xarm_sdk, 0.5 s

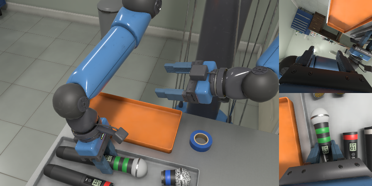R 527 -303 23, 2 29 -96, 100 -7 0, 35. L 361 -183 180, -25 -92 -31, 95 -17 -25, 70. Camera 882 -159 645, -70 -12 -70, -17 98 0
right.set_servo_cartesian([527.3, -302.5, 23.5, -179.9, -16.7, 86.2])
right.set_gripper_position(318)
left.set_servo_cartesian([361.0, -182.7, 179.9, -140.5, 66.6, 116.8])
left.set_gripper_position(633)

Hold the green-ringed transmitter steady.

right.set_servo_cartesian([527.8, -302.5, 33.0, -180.1, -16.6, 86.3])
right.set_gripper_position(230)
left.set_servo_cartesian([361.5, -183.3, 179.5, -146.0, 68.4, 110.8])
